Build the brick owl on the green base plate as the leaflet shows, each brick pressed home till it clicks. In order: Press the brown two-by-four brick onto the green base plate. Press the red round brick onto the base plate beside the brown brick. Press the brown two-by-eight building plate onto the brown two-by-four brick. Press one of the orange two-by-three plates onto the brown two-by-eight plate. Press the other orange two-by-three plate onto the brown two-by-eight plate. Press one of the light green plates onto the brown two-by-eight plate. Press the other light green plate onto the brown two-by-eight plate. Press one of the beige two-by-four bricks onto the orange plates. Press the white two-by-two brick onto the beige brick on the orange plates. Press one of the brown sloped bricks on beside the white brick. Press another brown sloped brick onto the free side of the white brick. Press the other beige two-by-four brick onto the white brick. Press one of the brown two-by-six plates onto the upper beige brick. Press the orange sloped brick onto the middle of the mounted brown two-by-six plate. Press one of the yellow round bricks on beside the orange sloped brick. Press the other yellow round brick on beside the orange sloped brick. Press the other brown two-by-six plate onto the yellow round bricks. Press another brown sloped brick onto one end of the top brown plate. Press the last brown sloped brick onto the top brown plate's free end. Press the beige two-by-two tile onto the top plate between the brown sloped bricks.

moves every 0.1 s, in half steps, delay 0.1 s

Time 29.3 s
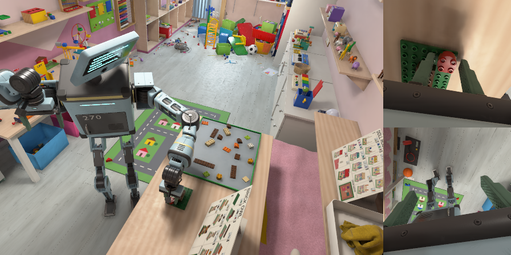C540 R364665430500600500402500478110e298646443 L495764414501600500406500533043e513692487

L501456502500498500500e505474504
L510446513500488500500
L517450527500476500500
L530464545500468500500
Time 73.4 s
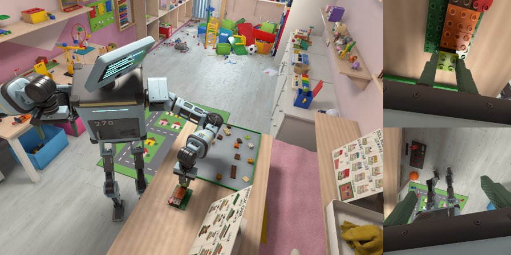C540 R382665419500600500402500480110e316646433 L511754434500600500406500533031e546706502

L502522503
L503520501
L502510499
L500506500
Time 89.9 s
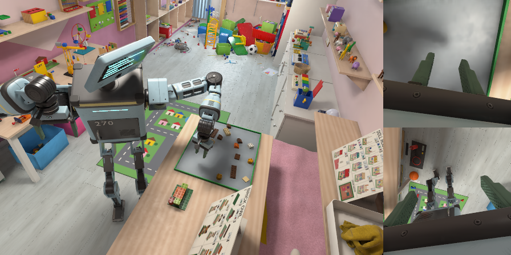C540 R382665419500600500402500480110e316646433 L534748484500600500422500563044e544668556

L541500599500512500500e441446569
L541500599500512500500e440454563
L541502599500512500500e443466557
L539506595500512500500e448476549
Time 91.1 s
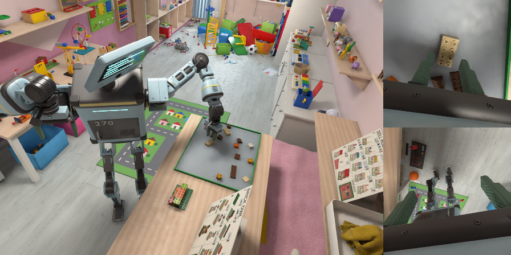C540 R382665419500600500402500480110e316646433 L551754524500600500434500575044e523653580

L501538502
L501544502
L500536500
L500528500
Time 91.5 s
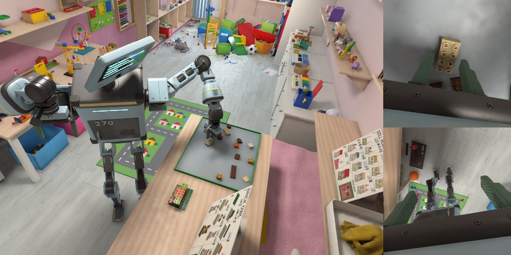C540 R382665419500600500402500480110e316646433 L552761524500600500435500576044e526655578

L500520500
L500512500
L500508500
hold
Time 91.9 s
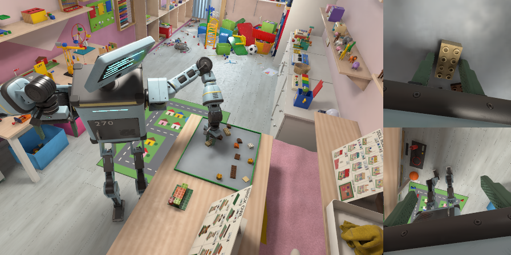C540 R382665419500600500402500480110e316646433 L552765524500600500435500576044e529657576

hold
L500500500500500500460
L500500500500500500460
L500500500500500500464
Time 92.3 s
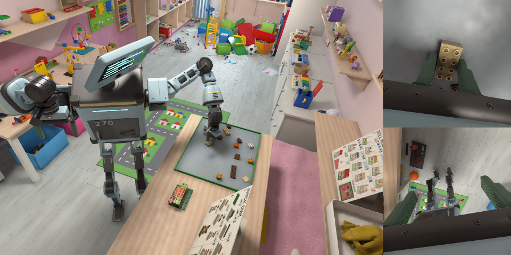C540 R382665419500600500402500480110e316646433 L552765524500600500435500576031e529657576

hold
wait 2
L500476500
L499452498e476484519
L494442490500498500500e476484519
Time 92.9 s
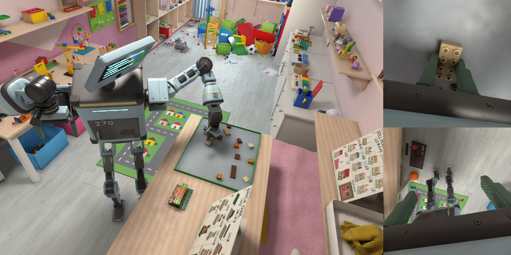C540 R382665419500600500402500480110e316646433 L552763524500600500435500576030e528656576

L488444472500494500500
L477456444500490500500
L466474418501490502500
L460488403501488502500
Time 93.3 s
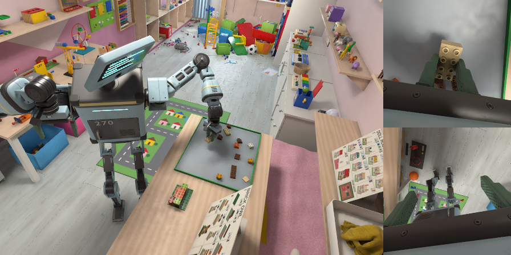C540 R382665419500600500402500480110e316646433 L549752518500600500432500573030e526653577

L457494398500486500500e557536446
L457498398500486500500e559548442
L457498398500484500500
L458498400500484500500
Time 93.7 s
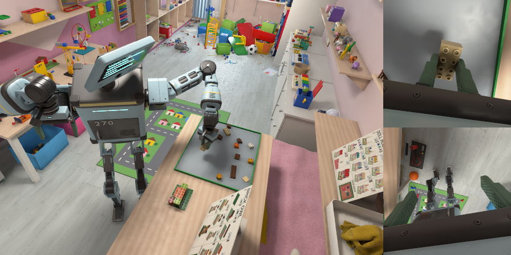C540 R382665419500600500402500480110e316646433 L539750497500600501425500566030e537661565

L458498400500484500500
L458498400500484500500
L458498400499484498500
L458498400499484498500
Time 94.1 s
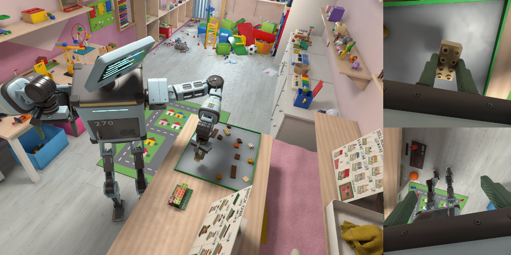C540 R382665419500600500402500480110e316646433 L530749475500600501418499557030e548675547

L458496397499484498500
L457496398500486500500
L456498396498486501500e491568385
L457498398497486499500e481554388
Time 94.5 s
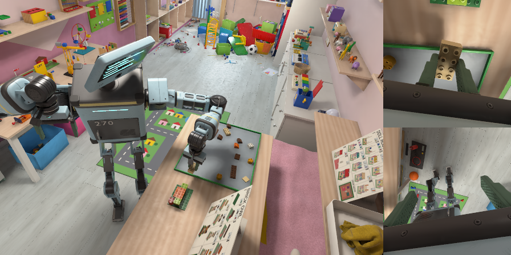C540 R382665419500600500402500480110e316646433 L520748453500600501411500546030e551694523

L458498400499486498500e473544391
L457504402500486500500
L463512413500490500500
L474520439499494498500
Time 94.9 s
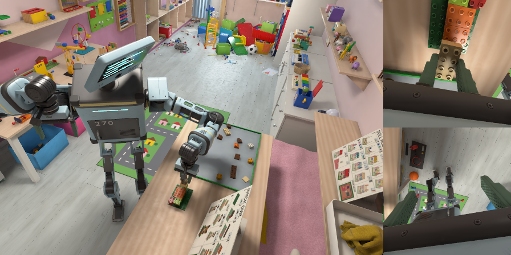C540 R382665419500600500402500480110e316646433 L511748432500600501407499537030e545704500

L485524467497496499500
L496518489
hold
L500500500500500500500
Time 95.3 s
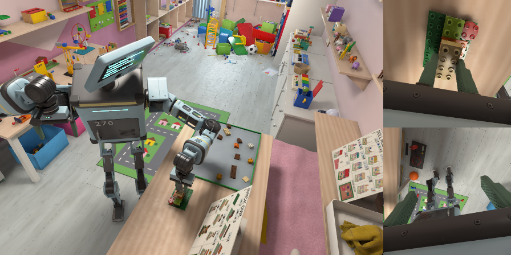C540 R382665419500600500402500480110e316646433 L507752423500600500406500533030e541708491

L500500500
L500502500
L500508500
L502512499502500499500
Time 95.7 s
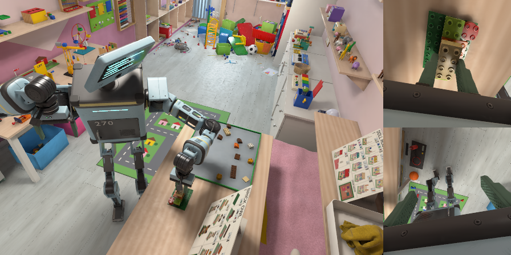C540 R382665419500600500402500480110e316646433 L507752423500600500406500533030e541708491

L502512499
L500508500
hold
hold
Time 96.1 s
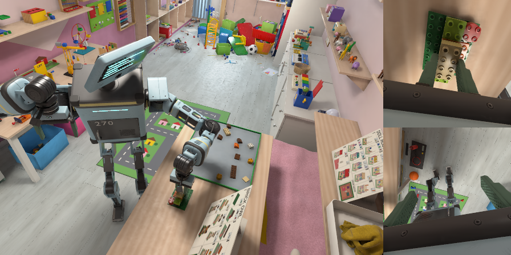C540 R382665419500600500402500480110e316646433 L507755422500600501406500533030e541709491

hold
L500504500
L500508500
L500514500
L500520500
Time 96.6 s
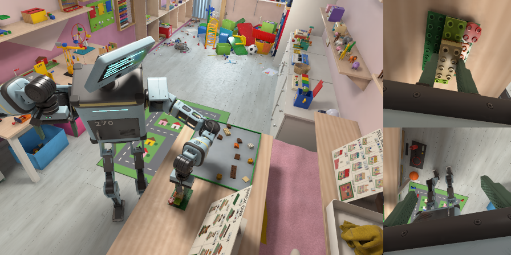C540 R382665419500600500402500480110e316646433 L507755422500600501406500533030e540709491

L500530500
L500536500
L500532500
hold
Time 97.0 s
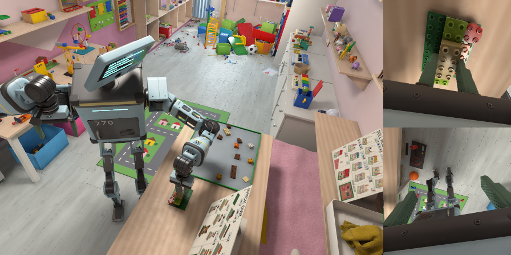C540 R382665420500600500402500480110e316646433 L507756423501600500406501533030e540709491

hold
L500516500
L500502500503500501513
L500500500
hold
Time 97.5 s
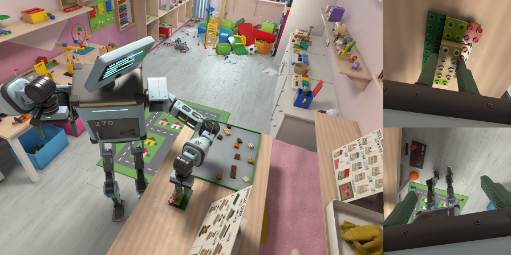C540 R382666419500600500402500480110e316646433 L507757423500600501406500533040e540710491

hold
L498494501
L500476500
L503456501
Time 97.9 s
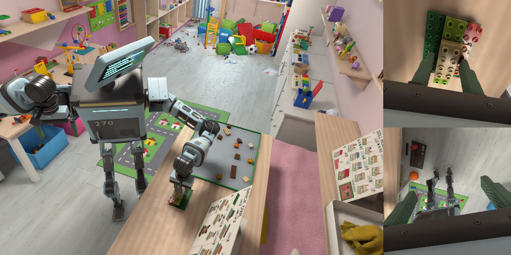C540 R382665419500600500402500480110e316646433 L507756423500600501406500533043e540709491

L513446511500496500500
L529452525500492500500
L551466544500490500500
L570484564500488500500
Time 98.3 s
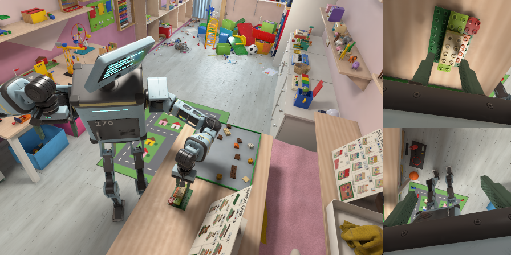C540 R382665419500600500402500480110e316646433 L510746425500600501405500531043e543705493

L580496574500486500500
L581502575500486500500
L581504575500484500500
L582506577500484500500
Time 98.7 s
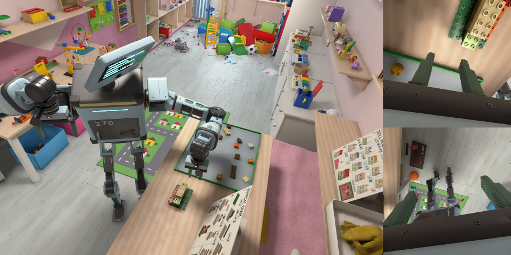C540 R382665419500600500402500480110e316646433 L526744439500600500402500521043e550699512

L581506575501484502500
L581504575501484502500
L584504576500484500500
L583504574500482500500
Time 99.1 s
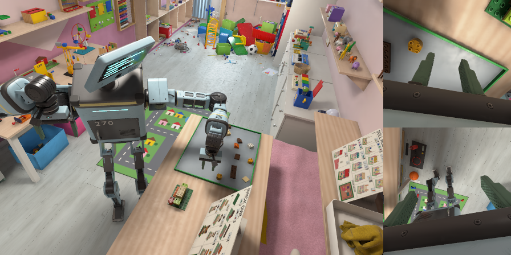C540 R382665419500600500402500480110e316646433 L544745456499600500400499509043e551687532

L583504574500482500500e485452562
L581506575500482500500e484464556
L581506575500482500500e483466547
L581504575502484499500
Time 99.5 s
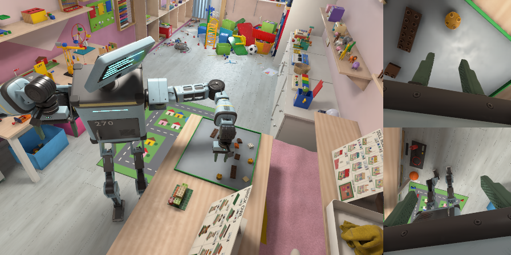C540 R382665419500600500402500480110e316646433 L562746472499600500400499496043e549676546

L581504575502484499500
L583504574500482500500
L583506574500482500500
L583506574501484497500
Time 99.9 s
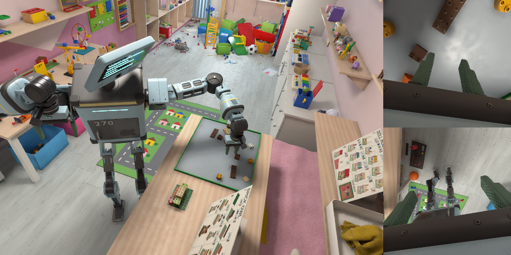C540 R382665419500600500402500480110e316646433 L580747488499600500401499483043e546670553

L580504574501484497500
L581504575502484499500
L583504574500486500500
L582506573500486500500
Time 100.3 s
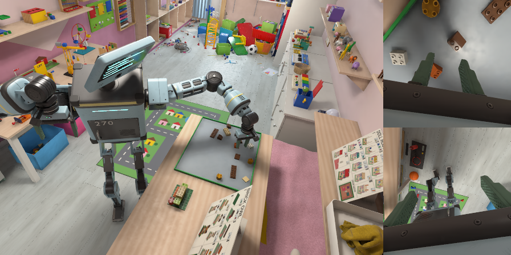C540 R382665419500600500402500480110e316646433 L598748504500600500404500471043e545669555

L579510572502486499500
L571516565502488499500
L552524546501492497500
L530528527
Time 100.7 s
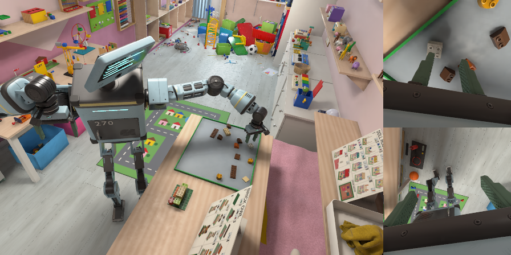C540 R382665419500600500402500480110e316646433 L615750519499600500408499462043e547675550

L511518510500498500500
L504506502500498500500
hold
hold
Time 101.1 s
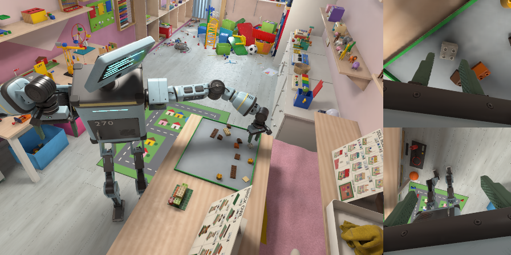C540 R382665419500600500402500480110e316646433 L619754522499600500408499460043e549678547

L496518498500498500500
L496534498500496500500
L496542498500496500500
L498538501
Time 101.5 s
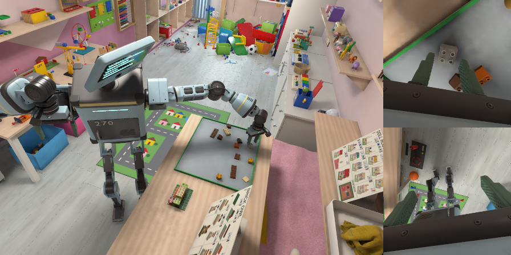C540 R382665419500600500402500480110e316646433 L618759522500600500409499458043e549679546

L500530500
L500522500
L500516500
L500508500
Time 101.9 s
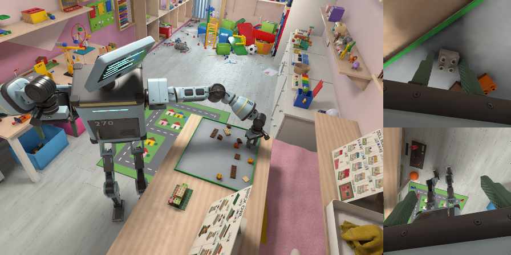C540 R382665419500600500402500480110e316646433 L618765522500600500409500458043e550682544

L500504500
hold
L500500500500500500460
L500500500502500499460
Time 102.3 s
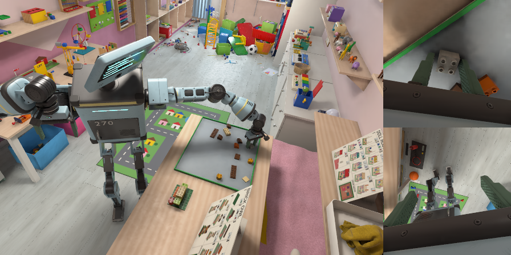C540 R382665419500600500402500480110e316646433 L618766522500600500409500458043e550682544

L500500500502500499462
L500500500500500500500
hold
hold
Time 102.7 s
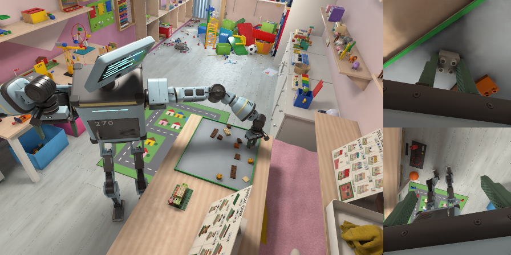C540 R382665419500600500402500480110e316646433 L618766522500600500409500458031e550682544

hold
L499476498
L498452497
L490438492500504500500
L476442479500508500500
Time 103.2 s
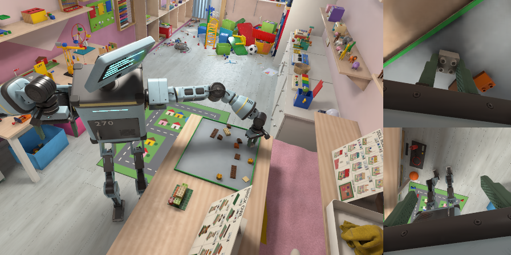C540 R382665419500600500402500480110e316646433 L618761522500600500409500458030e549680546

L454454457500510500500
L431470438498512501500e485470534
L420482426498514501500e487478529
L417490426499514503500
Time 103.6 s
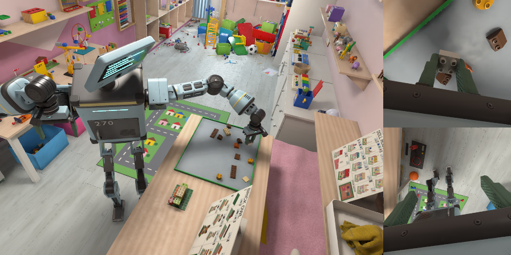C540 R382665419500600500402500480110e316646433 L609751514501600500407501464030e546672553

L417494426501516502500
L416496424501516502500
L419492425498516501500
L418492423498518501500
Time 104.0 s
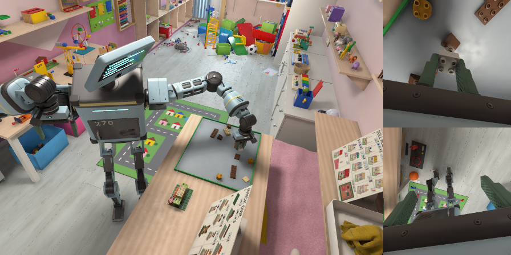C540 R382665419500600500402500480110e316646433 L591749498500600501403501475030e545669555

L419494425500518500500
L417494426501518502500
L417494426499518503500
L419494425498518501500
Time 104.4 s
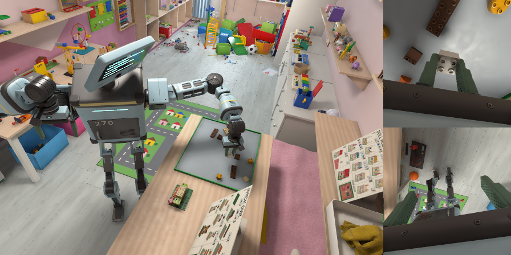C540 R382665419500600500402500480110e316646433 L573747481501600500401501488030e547671551

L419494425500518500500
L419494425500518500500
L419494425500518500500
L416492424500518500500
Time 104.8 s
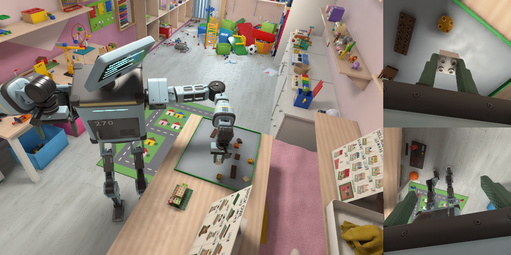C540 R382665419500600500402500480110e316646433 L555746465501600500400501502030e550679541

L416492424499518503500
L419494425499516503500
L419496425500516500500e495552408
L419498425499516498500
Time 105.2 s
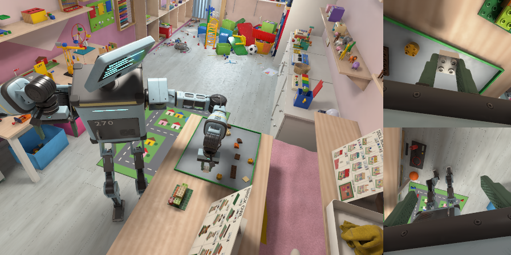C540 R382665419500600500402500480110e316646433 L537744449500600500401500515030e551692525

L419498425500516500500
L417500426500516500500
L421504428500514500500
L428512433498512501500
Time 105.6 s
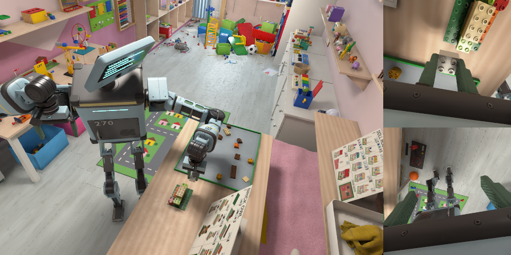C540 R382665419500600500402500480110e316646433 L519744433500600500404500526030e547702504

L449522453498508501500
L471526475500506500500
L490518492
hold
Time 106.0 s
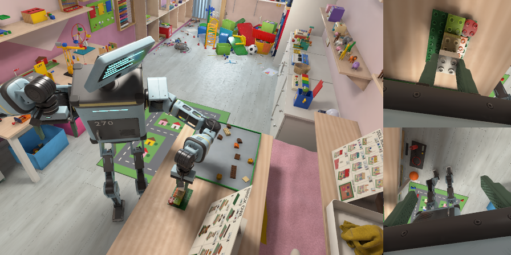C540 R382665419500600500402500480110e316646433 L507748423500600500406500533030e541707491

hold
hold
L500506500
L498512501499500498500
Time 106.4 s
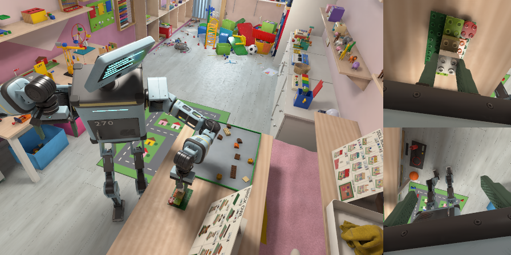C540 R382665419500600500402500480110e316646433 L507748422500600500406500533030e541708490

L498512501
L501508502
hold
L500502500
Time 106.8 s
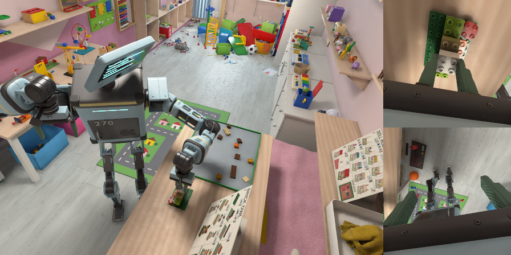C540 R382665419500600500402500480110e316646433 L507751423501600500406501533030e541708491

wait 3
L499502498
hold
L500502500
L500502500
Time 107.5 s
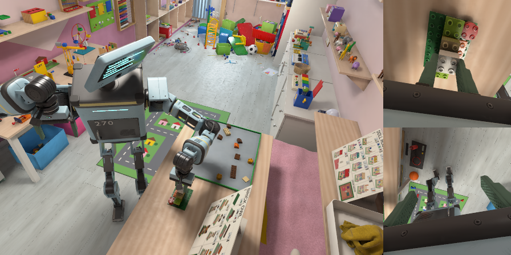C540 R382665419500600500402500480110e316646433 L507751422501600500406501533030e540709491

L500502500
L501502502
L504502502
L501508502
